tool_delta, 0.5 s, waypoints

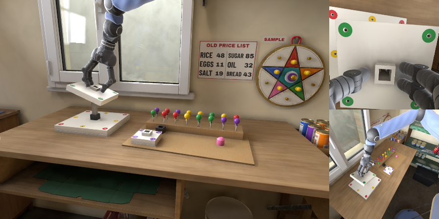R -309 151 950, -36 93 11, -91 -37 19, 46, tips 0 -35 176, 15 33 178, -15 33 178. Base. Camera 1196, 1 26 96, 100 -2 0

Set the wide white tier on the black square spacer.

R501500500500500500481t500507500i500493500m500494500 B500500500
